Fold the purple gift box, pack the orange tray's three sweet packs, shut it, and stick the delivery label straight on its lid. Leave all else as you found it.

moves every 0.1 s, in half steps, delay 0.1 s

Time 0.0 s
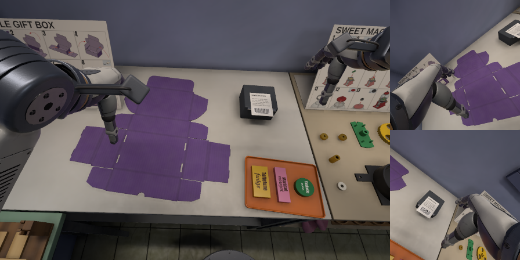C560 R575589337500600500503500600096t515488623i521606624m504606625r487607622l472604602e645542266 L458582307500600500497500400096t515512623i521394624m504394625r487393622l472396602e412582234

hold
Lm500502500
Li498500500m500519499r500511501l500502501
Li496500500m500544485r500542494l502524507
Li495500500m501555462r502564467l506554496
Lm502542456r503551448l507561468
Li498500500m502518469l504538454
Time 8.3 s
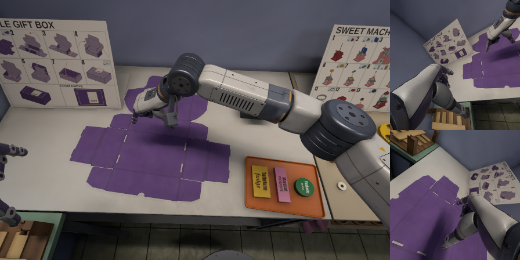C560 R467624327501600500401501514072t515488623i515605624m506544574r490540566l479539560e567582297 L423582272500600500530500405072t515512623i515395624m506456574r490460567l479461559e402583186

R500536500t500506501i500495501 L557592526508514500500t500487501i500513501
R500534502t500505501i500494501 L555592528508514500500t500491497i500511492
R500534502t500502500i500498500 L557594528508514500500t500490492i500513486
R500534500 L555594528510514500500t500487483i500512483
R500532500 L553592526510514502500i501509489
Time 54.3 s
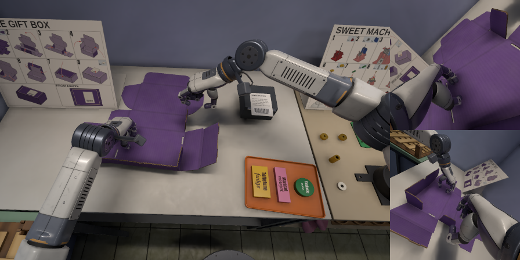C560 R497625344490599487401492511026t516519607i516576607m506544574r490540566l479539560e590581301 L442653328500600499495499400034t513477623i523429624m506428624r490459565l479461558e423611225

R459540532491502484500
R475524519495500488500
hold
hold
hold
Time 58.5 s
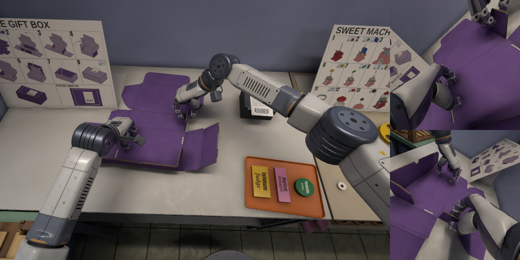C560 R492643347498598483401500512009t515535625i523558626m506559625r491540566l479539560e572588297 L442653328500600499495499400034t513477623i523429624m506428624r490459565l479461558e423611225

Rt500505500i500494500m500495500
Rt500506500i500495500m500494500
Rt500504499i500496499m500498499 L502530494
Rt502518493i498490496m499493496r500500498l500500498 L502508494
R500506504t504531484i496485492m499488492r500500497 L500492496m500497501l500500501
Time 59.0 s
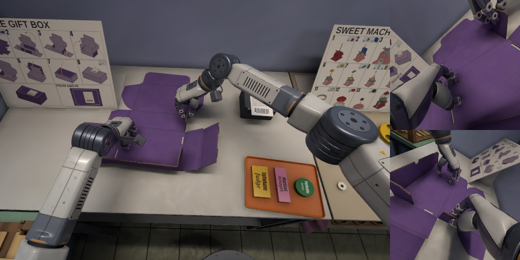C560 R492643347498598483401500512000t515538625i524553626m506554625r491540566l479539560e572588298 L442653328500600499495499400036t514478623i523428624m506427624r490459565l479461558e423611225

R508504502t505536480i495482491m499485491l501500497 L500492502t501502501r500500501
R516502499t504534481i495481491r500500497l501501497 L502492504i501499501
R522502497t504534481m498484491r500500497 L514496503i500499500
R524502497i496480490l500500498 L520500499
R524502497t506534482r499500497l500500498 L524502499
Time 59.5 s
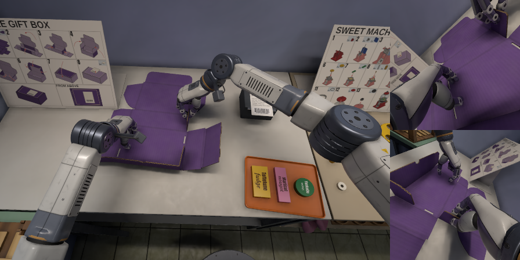C560 R495643347498598483401500512000t514541624i521553626m505553624r491540561l479540556e578588299 L444651328500600496495496400041t515481625i524425625m506425625r490459566l478461559e424610226

R520502497e530496505 L520508499
R512502499r500500497l500501498 L512518499
L504526498
R500502500500500500500 L500534498
Rr500501499l500501498 L500540498
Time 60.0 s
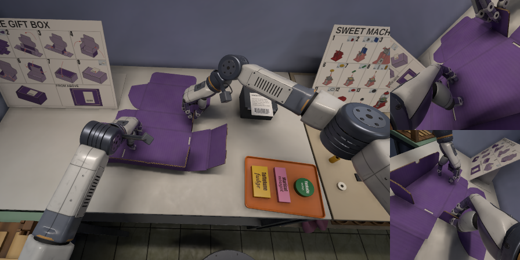C560 R498643347498598483401500512000t515541624i523553626m507553624r490540558l479540553e582588299 L447653328500600498495498400041t515481625i523426625m506426625r490459566l478461559e424612226

L498540496i501498501m501498501
Lm501497501
Rm498485492r499501499l500501499 L498540496i501498502
Li501497502m500496502
Lm500496502
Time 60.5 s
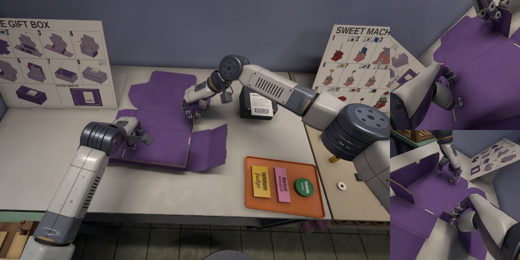C560 R498643346498599483401500512000t515541624i523553626m507553624r490541557l478542551e582588300 L447653328500600499495499400041t515482624i523427625m507426625r490459566l478461559e425612226

R494500500508502498500r500502499 Li501495502
R490494494520502497500 Li501495501
R491492488524502495500 Lt500498500i501494501m500496501
R493494486522500497500
R493496486520500497500 Li501493501m500496501
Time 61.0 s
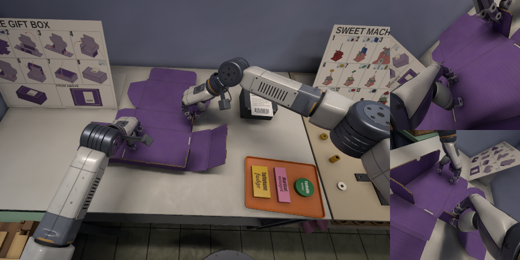C560 R498642345499600494401500513000t515541624i523553626m507553625r490543556l478542550e587586300 L447653328500600500495500400041t515482624i523427625m506426625r490459566l478461559e424612225

R493498484520500499500 Lt500498500
R493498480522500497500 Li502492501m500495502
R493502480522500497500
R491504480522500497500e514470503 Lt501497500i502491501
R491504478522500497500
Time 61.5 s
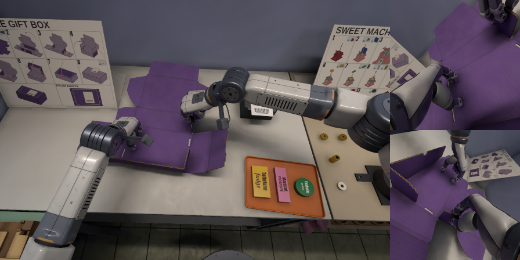C560 R497641340502599516401500514000t515541624i523553626m507552625r490543556l478542550e595579301 L447653328500600499495499400041t514482624i524428625m507425625r490459566l478461559e424612225

R491508478522498497500 Lt502497500i501490502
R491512476520498497500
R493514478520500495500 Li501489501
R493518476522500495500 Lt502497500
R491522470524500495500 Li502488501m500495502
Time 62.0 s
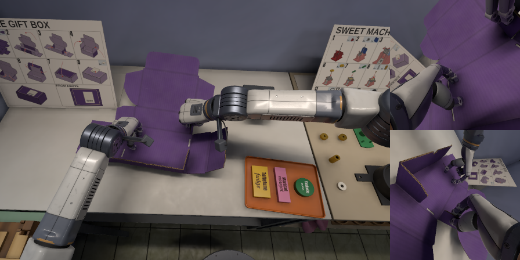C560 R497640336505593535401500514000t514541624i522553626m507552625r490543556l478542550e596575302 L447653328500600500494500400040t514481624i523427625m507425625r490459566l478461559e424612225

R490528462526498495500 Lt503498500i502488501
R490532460518498495500
R492536462 Li502488501m499496502
R493540470498500498500e492516500 Li501487501
R493542476 Le502504502
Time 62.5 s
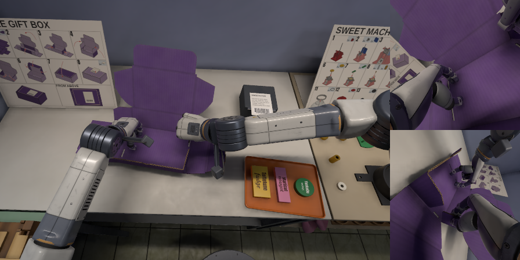C560 R495642327506586551401499513000t513541624i522553626m507552624r490543556l478542550e595579302 L447653327500600500494500400041t514480624i524426625m507424625r490459566l478461559e424612225

R495542484 Lt503499500
R496544490 Li502487501
R498542498 Lt503500500
R498538504t508535481
R500532510 L498530502t503501500m500497502
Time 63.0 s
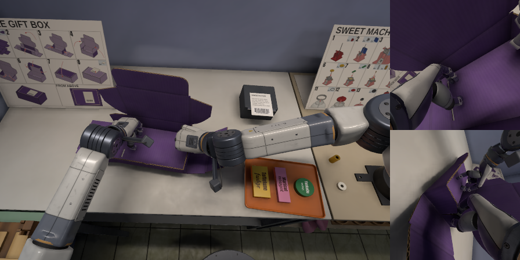C560 R494647322506586551401499513000t513541624i522552626m507552624r490543556l478542550e594582301 L447653327500600500494500400041t515480624i523426625m506424625r490459566l478461559e424611225

Rt507535481i496481491m498486492 L496514502492498500500t502501500
L488480494500492500500t499501500i502489500m500498501
L475442483512484499500t498501500i501495500m500499501
L450416492520478497500i499507499m500502499
L432420509522476497500t498501500i498511500m500503499
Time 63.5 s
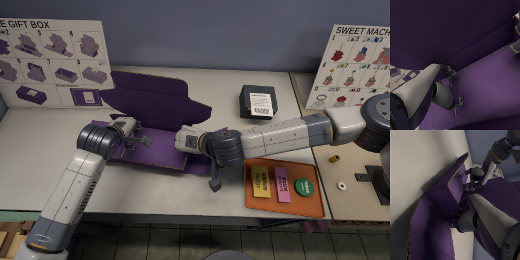C560 R494648322505586551401499513000t513539624i525551625m506550623r490543556l478542550e594582301 L446647325500600503500503400049t517481624i526413626m506421627r490459566l478461559e421610222

L418440535522476497500t499500500i498510499
L412458550524476499500
L423476569524476499500
L443492582524476499500
L475508581524476497500
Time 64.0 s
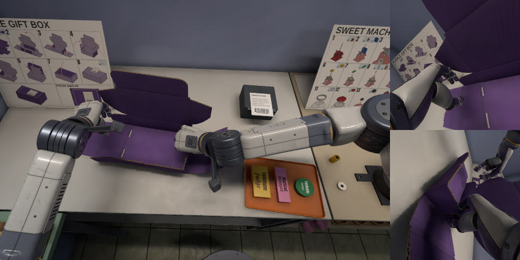C560 R494648322506586551401499513000t513539624i525551625m506550623r490543556l478542550e594582301 L425631336499597525523525406042t515481624i523425625m506424626r490459566l478461559e420608222

L501518564524476499500
L510518538518484501500
L507514520
L500508508502498500500
hold
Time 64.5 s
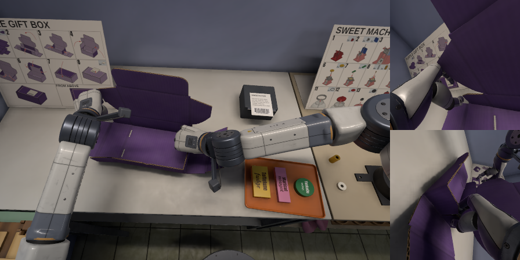C560 R494648322506586551401499513000t513539624i525551625m506550623r490543556l478542550e594582301 L424632347495592539535538414042t515481624i523425625m506424626r490459566l478461559e425612226

hold
L500506506
Li501500501
L500508508
L499510512
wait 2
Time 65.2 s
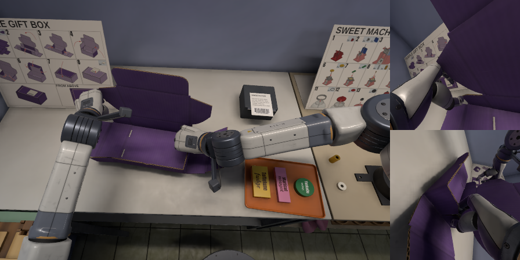C560 R494648322506586551401499513000t513539624i525551625m506550623r490543556l478542550e594582301 L425633348496592539535538414042t515481624i524425626m506424626r490459566l478461559e426612227

hold
L508534500500504500500e496504492
L516560497500508500500i499501499e499514484
L522572491498508502500e505524482
L522560491
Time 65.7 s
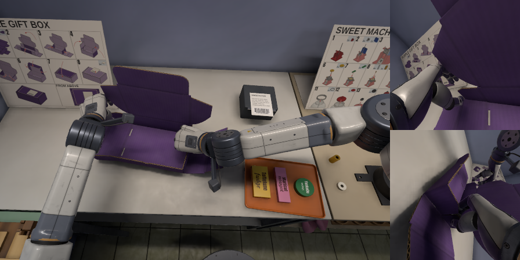C560 R494648322506586551401499513000t513539624i525551625m506550623r490543556l478542550e594582301 L427641346497592539532538413041t515481624i523426625m506424626r490459566l478461559e426615225

L514536495
Li500499500
hold
Li501499500
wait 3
L498504504
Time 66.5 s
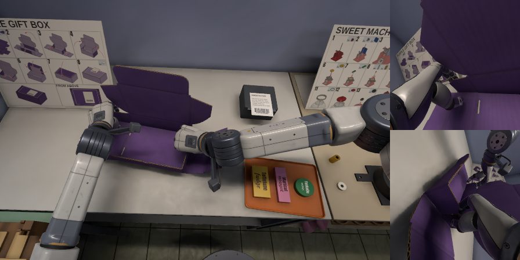C560 R494648323506586551401499513000t513539624i525551625m506550623r490543556l478542550e594582301 L429645345497592539532538413042t515481624i524425625m506424626r490459566l478461559e427617223

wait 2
L498506492500494496500t500495500i500504500m500506499
L499506480502488492500
L501504476504482488500i500504500
L503504480507478486500t500496500i500504500m500499500
L507502486507478486500t500496500i500504500
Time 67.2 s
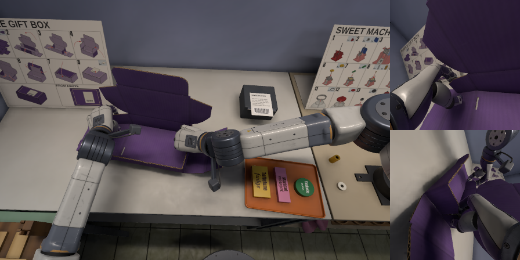C560 R494648323506586551401499513000t513539624i525551625m506550623r490543556l478542550e594582301 L430645341499591541542538417033t515477624i524429625m506428625r490459566l478461559e427621219

L508502490506478488500t500496500i500504500
L510502494504482490500t500496500i500504500
L508504496504486492500t500496500i500504500
L502502502502492496500t500496500i500499500
L498502506t500496500
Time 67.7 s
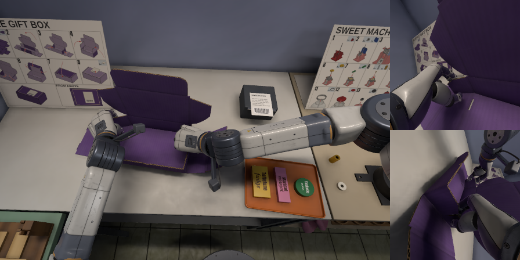C560 R494648323505586551401499513000t513539624i525550625m506550623r490543556l478542550e594582301 L432645338500589546557538427026t516471624i524434625m506426626r490459566l478461559e431626218

L496502510t499496500
L496502510t499496500
L496502508t500496500
L494502508t500496500
Lt500496500
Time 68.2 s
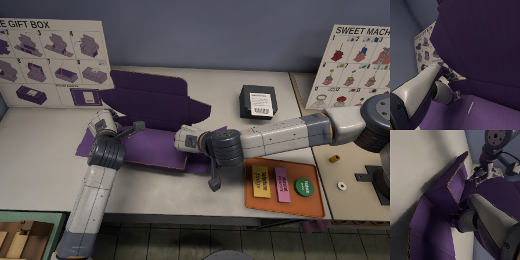C560 R494648323505586551401499513000t513539624i525551625m506550623r490543556l478542550e594582301 L431644339500589546558537427021t515465624i524432625m506426626r490459566l478461559e431625219

Lt500496500
L498506504t500496500
L498512504t500496500
L498516504t500496500
L498516504t501493497i499504499m500505499r500500499
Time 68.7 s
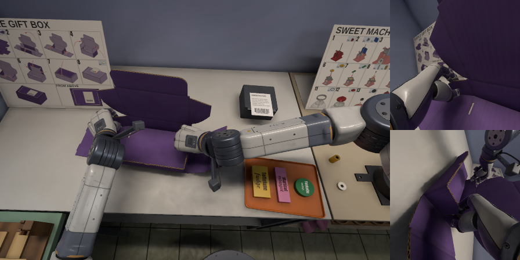C560 R494648323505586551401499513000t513539624i525551625m506550623r490543556l478542550e594582301 L431645340500589546558538427015t515459625i524432625m506426626r490459566l478461559e431626219

L498512502t502483492i498510498m500511497r500500497l501500498
Lt504473484i498516495m500516494
Lt503479487r500500497l501499497
Lt502486492i499508497m499511496r500500497
Lt503484491i498509497m499512496l501499498
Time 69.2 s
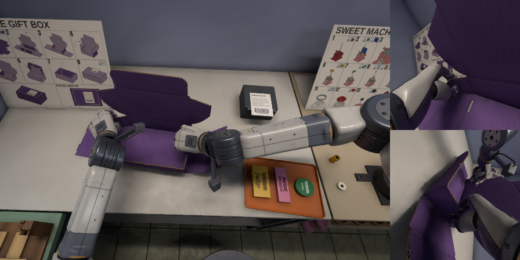C560 R494648323505586551401499513000t513539624i525551625m506550623r490543556l478542550e594582301 L431646339500589546558537427000t515449620i523439624m507431624r490459562l479460556e431626219

Lt504481489i498511496m499514495r500500497l500500498
Lt505479488l500500498
L498502504t505478488i499512496r500499497l500500498
Lr500499497l500499498
L498502504500498500500m499514495l500499498
hold
Lt505477487i498513495m499515494r499499499l500499499
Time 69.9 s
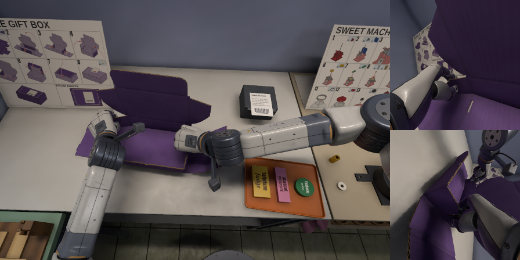C560 R494648323505586551401499513000t513539624i525551625m506550623r490543556l478542550e594582301 L431646339500589546558538428000t515449620i523439624m506432624r490459557l478459552e431626219

hold
R506524504t503520493i497492497m499493497 L498506506
R506512504t500501500i500499500m500499500 L498508506
R504504504t500498500i500502500m500502500 L498510504
R504498504t501496500i500504500m500504500 L498514502
R502470500t501491499i500512499m500511500r500499502l500499501
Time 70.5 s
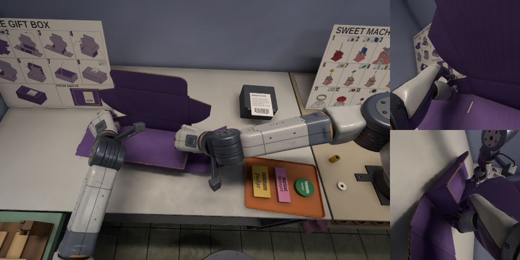C560 R494647323506587550401500513001t512536625i525552626m506552623r490543556l478542550e594581301 L431646340500589546558538428000t515449621i524440624m506432624r490458556l478458551e432626219

R500426494t502477499i500522500m500523501r500496504l501498505
R509394486494498506500t502481500i499521500m500522502r500499505l500498504 L500512500
R525386481483492513500i499515500r500499503l501498506e560436499 Le504504502
R551398480475488521500t501497500i499506500r500501505e595448490
R573416479471486525500i499502500l501499504e619464479 Lt506479488i497514495m499516494r500499499
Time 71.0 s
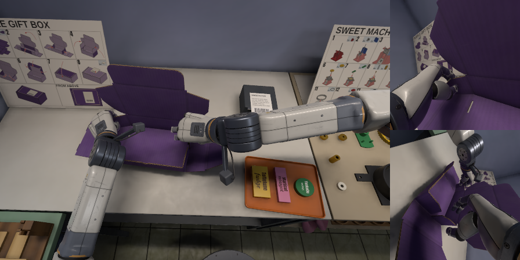C560 R499624318497591542401493509047t515516624i525577625m506578625r490541562l479539557e606569301 L431647340500589546558538428000t515448620i524439624m506432624r490458556l478458551e432626219

R595444482471484525500
R611480485471484525500r500500502
R616510491469484525500
R614538495469486525500r500499501
R596564500469486527500r500499501
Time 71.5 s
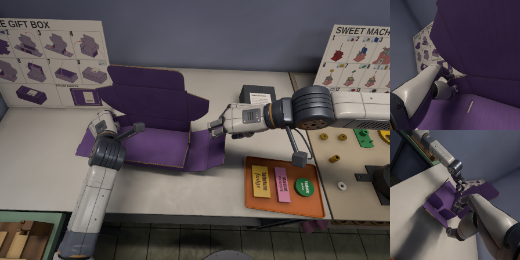C560 R522619313475595519403475500047t515516624i524578625m506578625r490541565l479539559e634569292 L431646340500589546558538428000t515448620i522438624m505432625r490457556l478458551e432626218

R574592503471486525500
R550600506477488519500
R528586505488494509500
R512556502
R502526500
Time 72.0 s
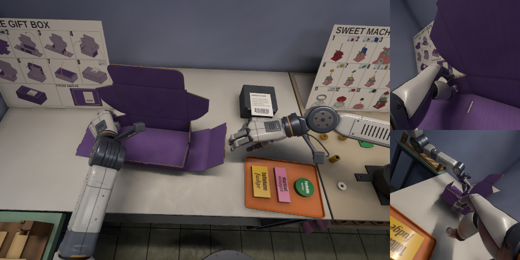C560 R536639313459591499409459498047t515516624i524578625m506578625r490540566l479539559e648589280 L431646340499589546558538428000t515448620i522438624m505432625r490457556l478458551e432626218

hold
Lt507480488i499515494m500516493
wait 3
R500500500
R500498498
hold
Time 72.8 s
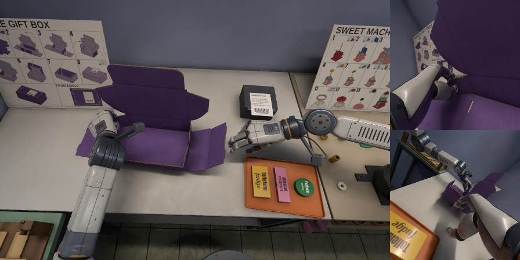C560 R536640312460591499409460498047t515516624i524578625m506578625r490540566l479539559e648589280 L431647340499589546558538428000t516448620i524439624m506432624r490457556l478458551e432626218

hold
hold
R460498508500506508500e477506517
R423494515499510516500e457516530
R415496512499514522500e455528526
R436498509501516524500
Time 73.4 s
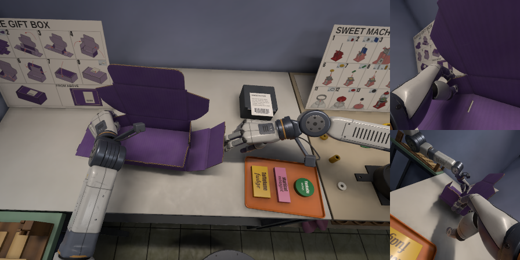C560 R526638314453588501412453502047t515516624i524578625m506578625r490540566l479539559e642592284 L431647340499589546558538428000t516448620i524439624m506432624r490457556l478458551e432626218

R442492504503518526500
R436482503503518528500 Lt506480489i497516494
R426478507503512530500
R425480511505504528500
R425482511503500522500
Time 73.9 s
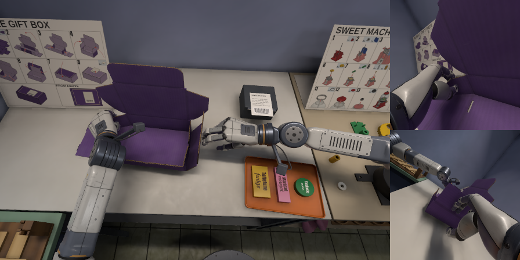C560 R509634315434575509426434511047t515516624i524577625m506577625r490540566l479539559e633606284 L431647340499589546558538428000t516448621i523439624m506432624r490457556l478458551e432626219

R429486511503500516500
R454492508
Ri500502500
R498500502
Ri500502500
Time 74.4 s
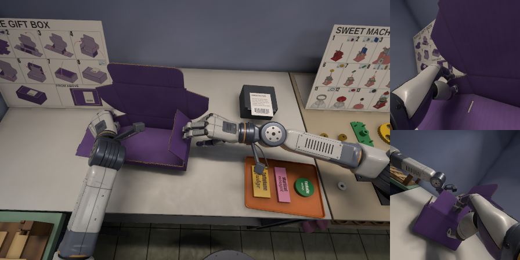C560 R497631317428568511432427509047t515516624i524577625m506578625r490540566l479539559e625613284 L431647340499589546558538428000t516448621i523439624m506432624r490457556l478458551e432626219

R498502502
hold
hold
Lt506481490
R498504502
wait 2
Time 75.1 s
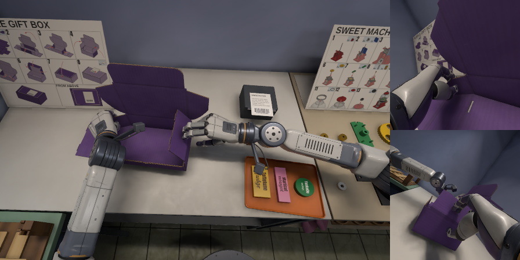C560 R497632317428568511433427509047t515516624i524578625m506578625r490540566l479539559e625613284 L431646340499589546558538428000t516449621i523439624m506432624r490457556l478458551e432626219

Ri501501501
hold
R488506503
R470512507e472502511
R458520508498500492500e463476528
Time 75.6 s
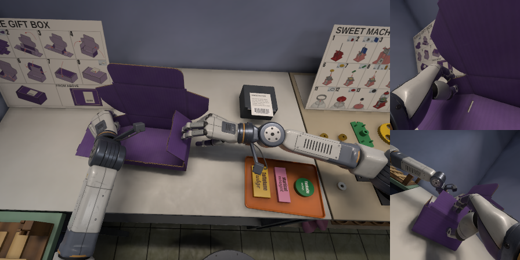C560 R495632318427568511433427510047t515516624i524578626m506578625r490540566l479539559e623614285 L431646340499589546558538428000t516449621i523439624m506432624r490457556l478458551e432626219

R460526506497500480500e460422554
R474522507497500476500i499499499e470404555 L500514502
R490514508e485438531
Re494478512
hold
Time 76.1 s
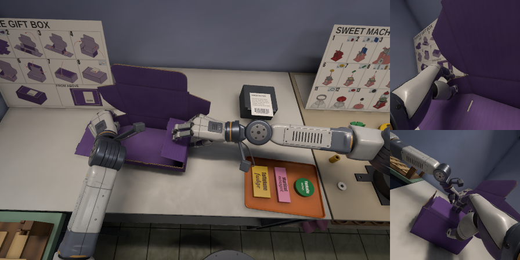C560 R490636318436576509424435511048t515515624i524578625m506578625r490540566l479539559e617600294 L431646340499589546558538428000t516448621i523439624m506432624r490457556l478458551e432626219

Rt500502500m500500501 Lt507482490i497517493
hold
R496504500498500498500t500501500i500495500m500495500
R492508496497500486500i500489500m500488500
R488514492495500472500i500489500m500487500
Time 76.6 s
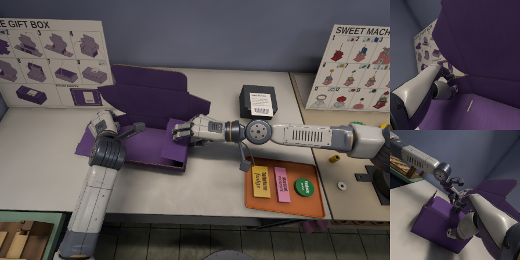C560 R490637318439578509422438511045t515515624i524573625m506575626r490540566l479539559e616595296 L431646340499589546558538428000t515448621i522438624m506433624r490457556l478458551e432627219

R490520494494500460500i500489500m500501499
R492524498492500454500t501509499i500501499m500499498r500500499 L500516500
R496524504492500450500t501510499r500500498l500501499
R496522504492500448500t500509499i500500499m500495499l500501498
R496520504494500450500t500504500i500496500r500501498e391402479
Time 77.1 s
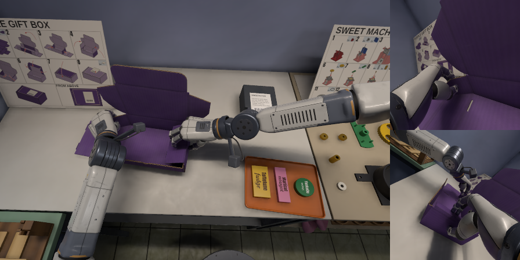C560 R490642317472596503405472514033t516522624i524570624m506570624r490540564l479539558e593557300 L431646340499589546558538428000t515448621i522438624m506433624r490457556l478458551e432627219

R496520504494500452500t500502500i499494500e407434476
R502518504495500468500t500503500i499495500m500498500e445470486
R506516500497500484500e478494495
R508518500499500488500e488504499
R508522500497500480500m500497500e480506497
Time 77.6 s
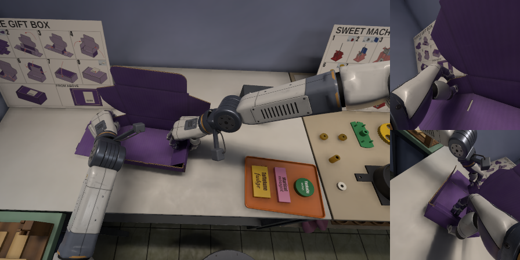C560 R490643317494600501401494515029t516524624i523568625m506569624r490541563l479540557e581549297 L431646340499588547558538428000t516448621i522439624m506433624r490457556l478458551e432626219

R504528500495500472500e468512497
R502536500493500470500e462520496
R504536498495498476500e470520499
Rt500504500i500498500
Rt500505499
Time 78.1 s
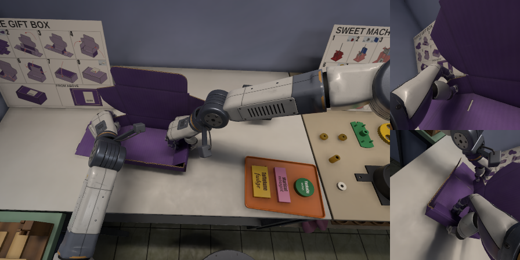C560 R489644317511599499402511515031t515522624i523567625m506569624r490541563l479540557e574550296 L431646340499588547558538428000t516449621i522439624m506433624r490457556l478458551e432626219

hold
hold
R510524498498500508500t500504499m500497500e524516509 Lt506483491
R510516498501500524500t500502500i500500499m500500501r500500501e551522516
R518502499502500538500t500499500i500504500m500503501r500500502l500500501
R524488497504498544500t500497501i500505500m500504501l500500502
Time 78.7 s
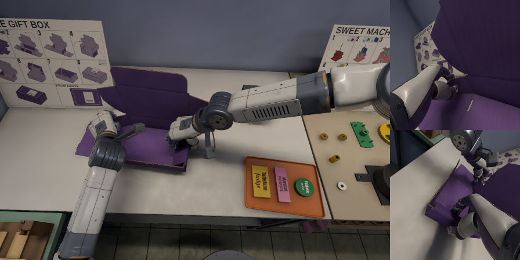C560 R490644317499600501401499515032t515523624i524569625m507570625r490541564l479540557e583552299 L431646340499588547558538428000t515449621i522439624m506433624r490457556l478458551e432627219

R526476495506498552500i500504500m500503500
R524472493506500554500r500499501
R516482497504500536500t500499500
R506496498
R496514500500500500500i500499500
